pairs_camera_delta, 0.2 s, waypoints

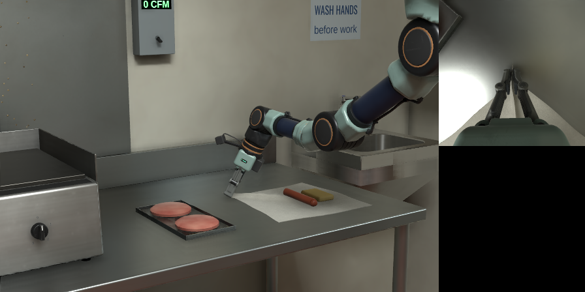R 31 129 1917, -42 86 29, 26 -19 95, 6. Base. Camera 521, -1 -98 -20

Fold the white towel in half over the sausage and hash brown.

position x=+1 y=+2 z=+0 rotation rx=+0.0 ry=+0.0 rz=-0.3 grip=-1 | base forward=+0 left=+0 turn_left=+0.0
